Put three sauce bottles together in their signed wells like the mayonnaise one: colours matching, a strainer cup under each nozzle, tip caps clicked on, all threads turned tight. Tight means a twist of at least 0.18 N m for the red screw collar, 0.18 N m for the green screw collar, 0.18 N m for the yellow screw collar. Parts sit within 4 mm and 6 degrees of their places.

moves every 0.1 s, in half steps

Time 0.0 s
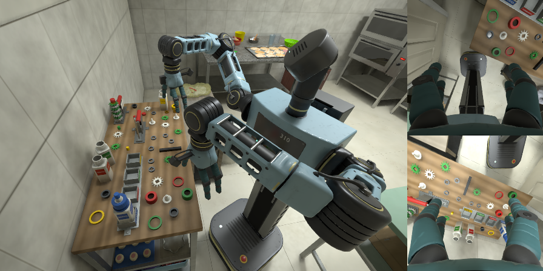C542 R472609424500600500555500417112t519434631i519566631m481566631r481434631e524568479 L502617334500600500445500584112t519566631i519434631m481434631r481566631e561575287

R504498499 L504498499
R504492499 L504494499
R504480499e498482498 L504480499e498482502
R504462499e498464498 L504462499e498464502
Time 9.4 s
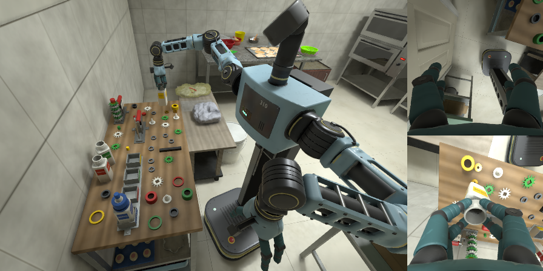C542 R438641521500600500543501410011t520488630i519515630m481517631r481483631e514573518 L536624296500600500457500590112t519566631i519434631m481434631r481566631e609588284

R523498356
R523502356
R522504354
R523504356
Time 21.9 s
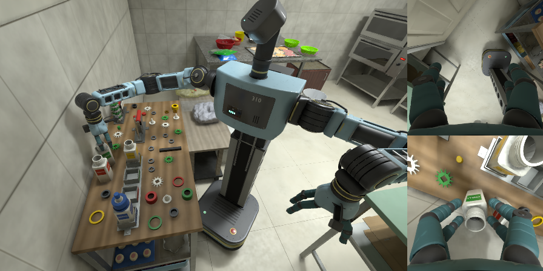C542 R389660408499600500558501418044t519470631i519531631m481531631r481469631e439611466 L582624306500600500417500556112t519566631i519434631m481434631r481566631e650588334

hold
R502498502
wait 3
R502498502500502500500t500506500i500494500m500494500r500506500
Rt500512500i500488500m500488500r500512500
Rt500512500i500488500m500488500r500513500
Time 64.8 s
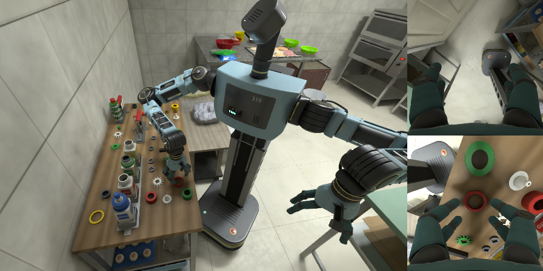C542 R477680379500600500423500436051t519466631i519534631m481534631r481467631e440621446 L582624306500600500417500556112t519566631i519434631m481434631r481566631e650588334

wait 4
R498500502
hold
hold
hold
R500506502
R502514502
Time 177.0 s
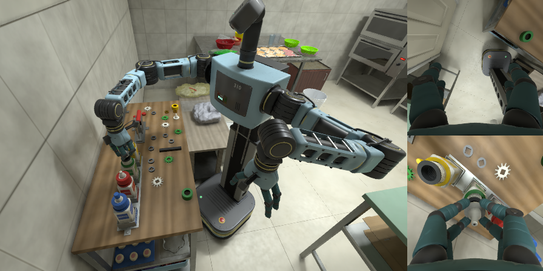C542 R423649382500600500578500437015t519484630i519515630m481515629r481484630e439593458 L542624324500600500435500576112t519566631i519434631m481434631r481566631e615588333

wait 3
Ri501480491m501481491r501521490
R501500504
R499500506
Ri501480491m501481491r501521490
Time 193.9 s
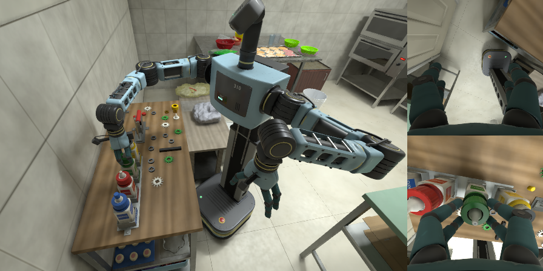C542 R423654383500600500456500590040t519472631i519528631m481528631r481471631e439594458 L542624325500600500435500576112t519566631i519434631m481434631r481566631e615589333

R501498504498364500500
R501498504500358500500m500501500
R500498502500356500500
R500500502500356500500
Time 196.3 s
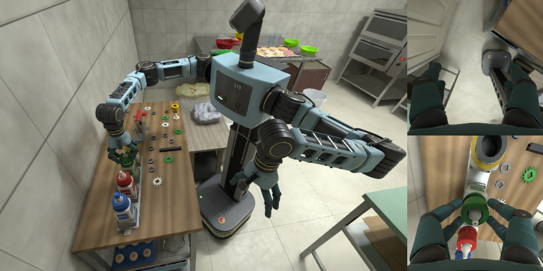C542 R422654383501600500587499549041t519471631i519529631m481529631r481471631e439594458 L542624325500600500435500576112t519566631i519434631m481434631r481566631e615588333

R500498502498388500500e500494498
R501498504498420500500 Le498500498
R501498504e500496500 Le496498499
hold
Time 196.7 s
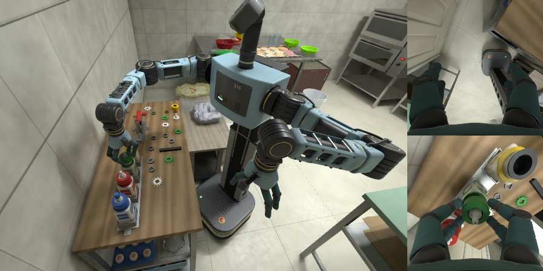C542 R422653383501600500559500581041t519471631i519529631m481529631r481471631e439593458 L542624324500600500435500576112t519566631i519434631m481434631r481566631e615588333

R501500504500494500500
hold
hold
Rt500504500i500496500m500496500r500504500
R503500504500502500500
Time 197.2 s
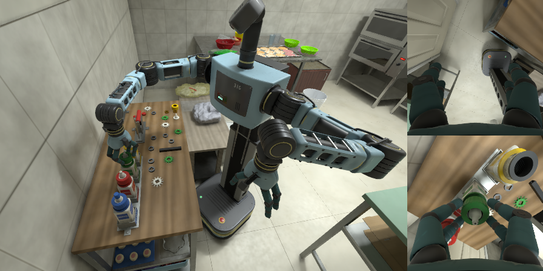C542 R422653383501600500558500582038t519473631i519527631m481527631r481473631e439594458 L542624324500600500435500576112t519566631i519434631m481434631r481566631e615588333

Rt500504500i500496500m500496500r500504500
Rt500504500i500496500m500496500r500499500
R500500502500502500500t500502500r500504500
R500500502500506500500t500505499i500491498m500491498r500510498
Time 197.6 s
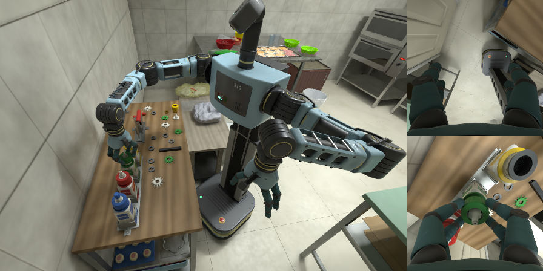C542 R422654383500600500559500581034t519475631i519525631m481525631r481474631e439594458 L542624325500600500435500576112t519566631i519434631m481434631r481566631e615588333

R500502502500524500500t500506498i500491497m500490497r500512497
R501502504500548500500r500510497
R501500504500584500500
R501500504500612500500i500491498r500509498
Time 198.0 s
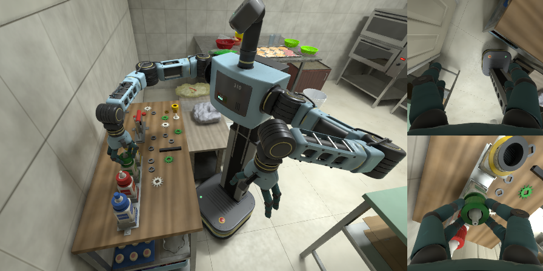C542 R422654383500600500580500560032t519476630i519524630m481524630r481475631e439594458 L542624324500600500435500576112t519566631i519434631m481434631r481566631e615588333

R501500504500632500500r500510498e500500500
R500500502500640500500t500507498i500489497m500489497r500512497
R500500502500642500500i500488497m500488497r500514496
R501500504500644500500t500508498i500487496m500487496
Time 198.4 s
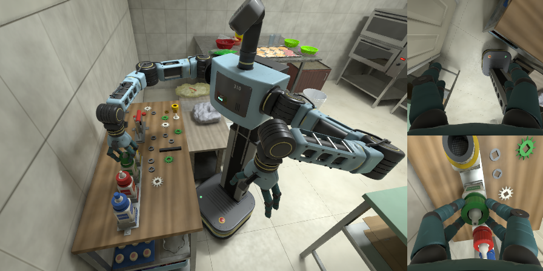C542 R422654383500600500599500489032t519476630i519524630m481524630r481475631e439594458 L542624325500600500435500576112t519566631i519434631m481434631r481566631e615589333

R501500504500644500500e501500494
R501500504500644498500
R501500504500644498500
R501500504500644498500e501500494
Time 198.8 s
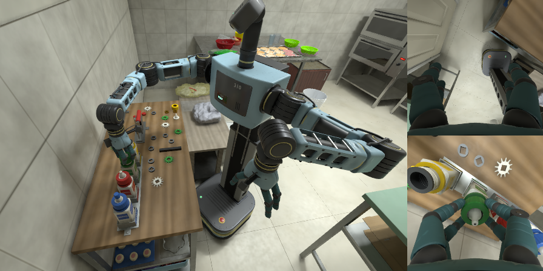C542 R422654383500600500569500428031t519476630i519524630m481524630r481476630e439594458 L542624324500600500435500576112t519566631i519434631m481434631r481566631e615588333

R501500504502644500500
R500500502502644500500
R500500502500644500500e501498496
R500500502500644500500
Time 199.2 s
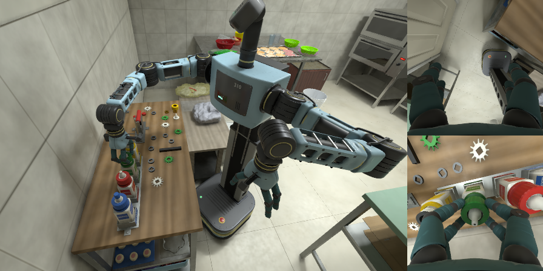C542 R422654383500600500497500400031t519476630i519524630m481524630r481476630e439594458 L542624324500600500435500576112t519566631i519434631m481434631r481566631e616588333

R501500504500644500500
R501500504500646498500e500498500
R501500504500646498500 Le496500499
R501500504500644500500
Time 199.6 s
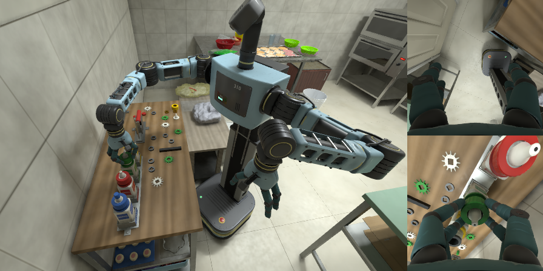C542 R422654383500600500420500440031t519476630i519524630m481524630r481476630e439594458 L542624325500600500435500576112t519566631i519434631m481434631r481566631e615589333

R501500504500644500500
R501500504500644500500
R501500504500644500500
R501500504500644500500
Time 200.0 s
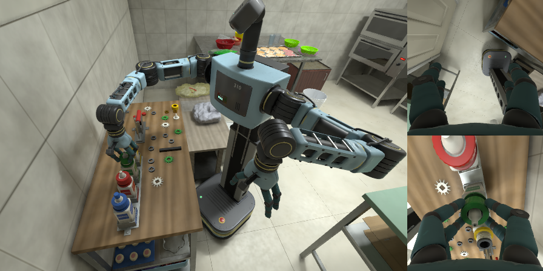C542 R422654383500600500401500514031t519476630i519524630m481524630r481476630e439594458 L542624325500600500435500576112t519566631i519434631m481434631r481566631e615588333

R503500504500644500500
R503500504500644500500e501504496
R500500502500644500500
R500500502500642500500e502500500
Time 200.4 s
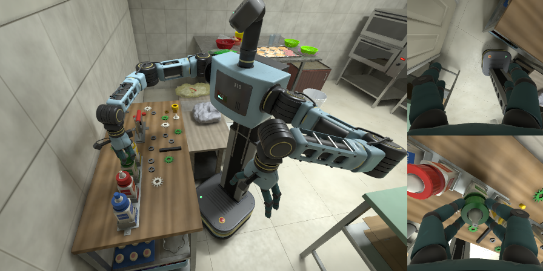C542 R422654383500600500433500574031t519476630i519524630m481524630r481476630e439594458 L542624324500600500435500576112t519566631i519434631m481434631r481566631e616587333

R500500502500622500500
R501500504500598500500
R501500504500562500500
hold
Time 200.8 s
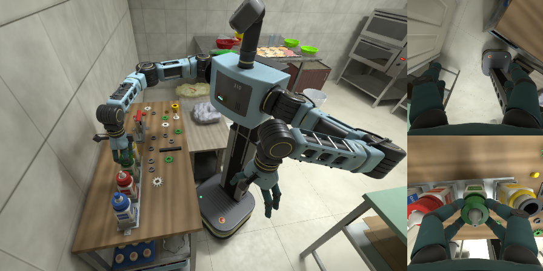C542 R422655383500600500488500599031t519476630i519524630m481524630r481476630e439595458 L542624324500600500435500576112t519566631i519434631m481434631r481566631e615588333

hold
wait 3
Rt500504499i500493498m500494498r500507498
R500500502500498500500t500499500i500499500m500499500r500500501
Rt500498500i500502500m500502500r500498500
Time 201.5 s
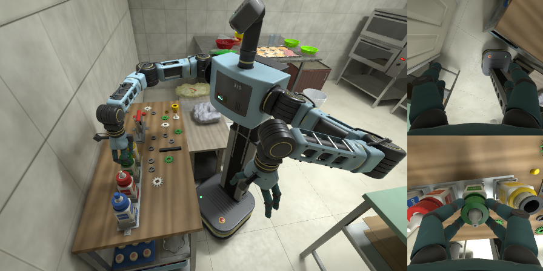C542 R422655383500600500491500600033t519475630i519525630m481525630r481474631e439595458 L542624325500600500435500576112t519566631i519434631m481434631r481566631e615588333

R500500502500496500500t500497500i500503500m500503500r500497500
R501500504498478500500
R501500504498456500500
R501498504498420500500e499496496
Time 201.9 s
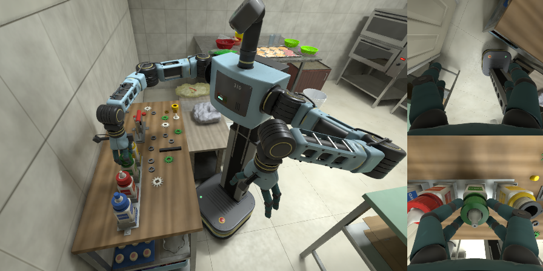C542 R422655383500600500477500597038t519473630i519527630m481527630r481472631e439595458 L542624324500600500435500576112t519566631i519434631m481434631r481566631e615588333

R501498504500392500500i500501500m500501500
R500498502500372500500t500499500
R500498502500364500500m500501500r500499500
R500498502498360500500e501498494
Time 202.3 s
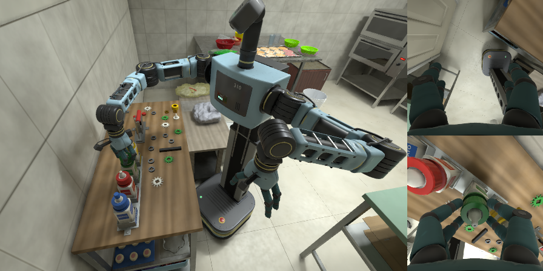C542 R422655383500600500427500568039t519472630i519528630m481528630r481472631e439595458 L542624325500600500435500576112t519566631i519434631m481434631r481566631e615588333

R501498504498358500500t500499501i500501501m500501501
R501498504498358500500
R501500504498358500500
R503500504500358500500e502500498
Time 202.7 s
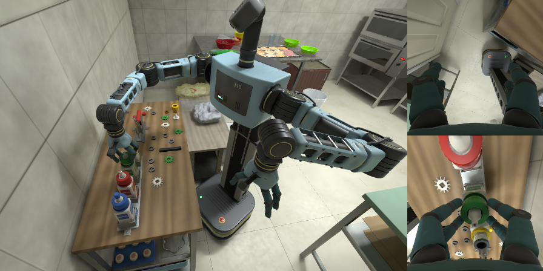C542 R422655383500600500401500487042t519471631i519529631m481529631r481471631e439595458 L542624325500600500435500576112t519566631i519434631m481434631r481566631e616587333

R502500502500358500500
R500498502500358500500
R500498502498358500500e501498494
R501498504498358500500
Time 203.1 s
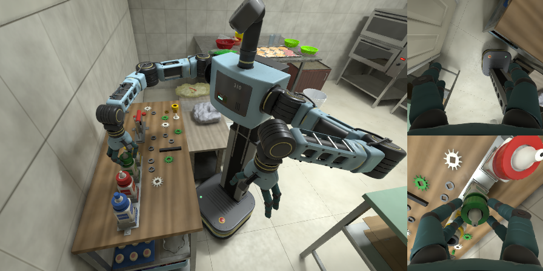C542 R422655383501600500439500421042t519471631i519529631m481529631r481471631e439595458 L542624324500600500435500576112t519566631i519434631m481434631r481566631e615588333

R501498504498358500500
R501500504498358502500
R501500504500358502500e501500494
R500500502500358500500
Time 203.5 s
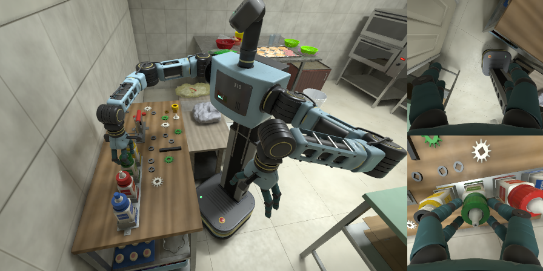C542 R422655383500600500513500401042t519471631i519529631m481529631r481471631e439595458 L542624325500600500435500576112t519566631i519434631m481434631r481566631e616588333

R500498502500358500500
R500496502500358500500e502494498
R501498504498358500500
R501498504498358500500
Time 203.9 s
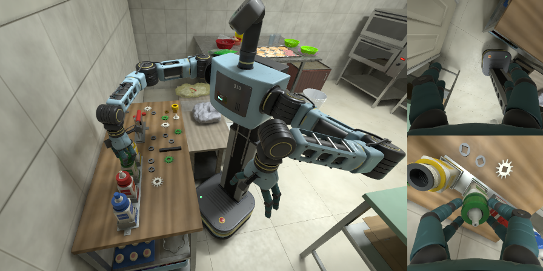C542 R422655383500600500579499439042t519471631i519529631m481529631r481471631e439594458 L542624325500600500435500576112t519566631i519434631m481434631r481566631e615589333

R501498504500358500500
R501498504500358502500e502496498
R500500502500358502500
R502500502498358500500
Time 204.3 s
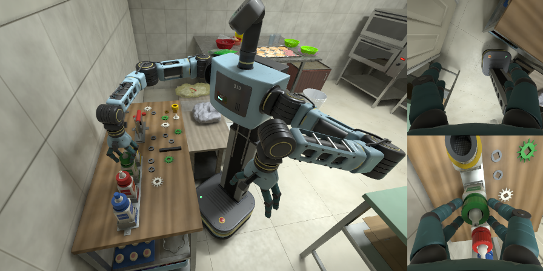C542 R422654383500600500599500512042t519471631i519529631m481529631r481471631e439594458 L542624325500600500435500576112t519566631i519434631m481434631r481566631e615589333

R502500502498358500500
R501498504498358500500
R501498504500362500500e502496500
R501498504500380502500
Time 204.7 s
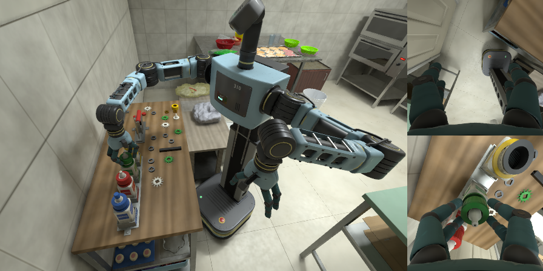C542 R422654383501600500563500578042t519471631i519529631m481529631r481471631e439595458 L542624325500600500435500576112t519566631i519434631m481434631r481566631e615589333

R500498502500406502500
R500498502498440500500
hold
R501500504500488500500
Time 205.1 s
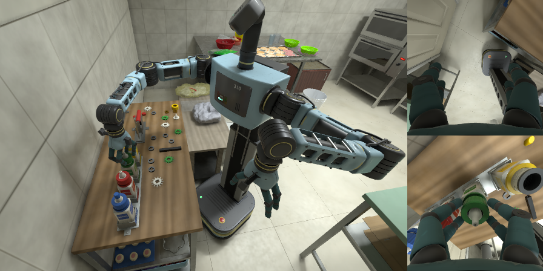C542 R422654383500600500533500594042t519471631i519529631m481529631r481471631e439594458 L542624324500600500435500576112t519566631i519434631m481434631r481566631e615589333

R501500504500496500500
hold
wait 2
R501498504500502500500t499505500i500495500m500495500r500504500
hold
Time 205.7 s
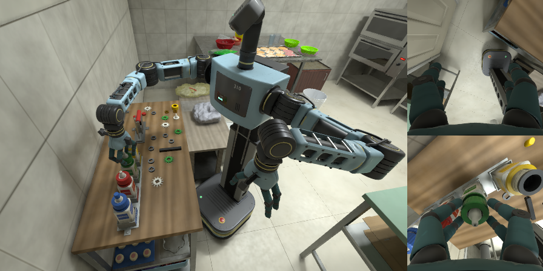C542 R422654383500600500532500595041t519471631i519529631m481529631r481471631e439594458 L542624325500600500435500576112t519566631i519434631m481434631r481566631e615589333

Rt500505500i500495500m500495500r500504501
R500500502500502500500t500501500i500496500m500499500r500504501
Rt500503499i500495499m500495499r500504499
R500502502500506500500t500507498i500490497m500489497r500509497
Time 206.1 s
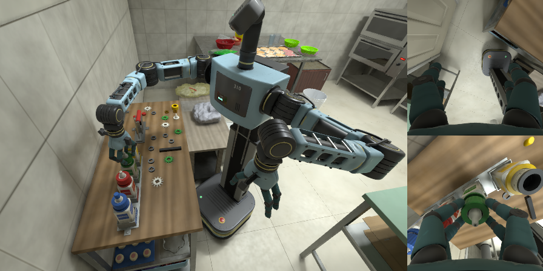C542 R422654383500600500534500594034t519475631i519525632m481526632r481474632e439594458 L542624325500600500435500576112t519566631i519434631m481434631r481566631e615589333

R501502504500524500500t500511497i500484495m500483495r500514495
R501500504500548500500r500514496
R501500504500584500500
R501500504500612500500e501500496
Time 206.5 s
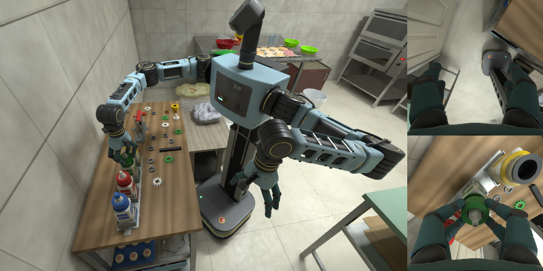C542 R422655383500600500560500580031t519476631i519524631m481524631r481476631e439595458 L542624324500600500435500576112t519566631i519434631m481434631r481566631e615589333

R503500504500632500500
R501500504500640500500
R500500502500642500500e501498496
R500500502500644500500
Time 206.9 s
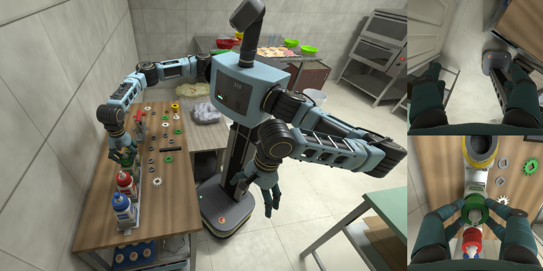C542 R422655383500600500598500517031t519476631i519524631m481524631r481476631e439595458 L542624325500600500435500576112t519566631i519434631m481434631r481566631e616587333

R500500502500644500500
R501500504500644500500
R501500504500644500500e502502498
R501500504500644498500
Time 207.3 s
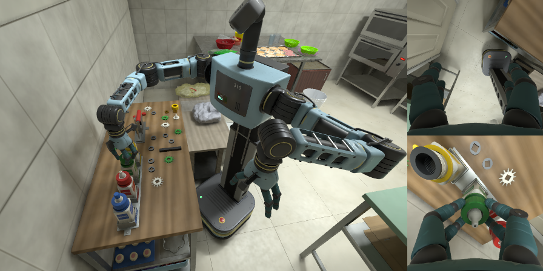C542 R422655383500600500582500442031t519476631i519524631m481524631r481476631e439595458 L542624324500600500435500576112t519566631i519434631m481434631r481566631e615588333

R501500504500644498500e501498494
R501500504500644498500
R501500504500644500500
R500500502500644500500e501500494
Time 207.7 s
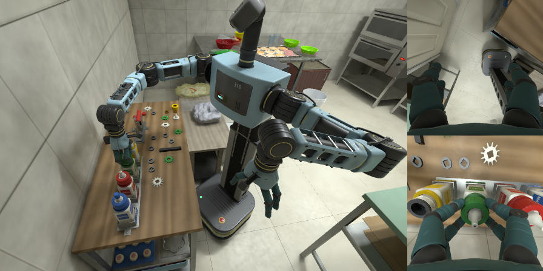C542 R422655383500600500516500401031t519476631i519524631m481524631r481476631e439595458 L542624324500600500435500576112t519566631i519434631m481434631r481566631e616587333

R500500502500646500500
R501500504500646498500
R501500504500644498500e501500494
R501500504500644498500 Le498500498
